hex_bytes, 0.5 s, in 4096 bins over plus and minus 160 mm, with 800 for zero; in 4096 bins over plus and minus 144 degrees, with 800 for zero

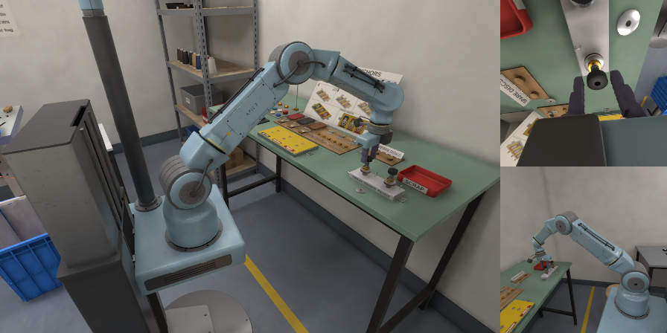R 396 447 790, 0 100 0, -84 0 -54, 36. Base. Camera 1386, -2 52 86, 100 3 0

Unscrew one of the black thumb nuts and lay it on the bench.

8CE888800805802B91800800800800
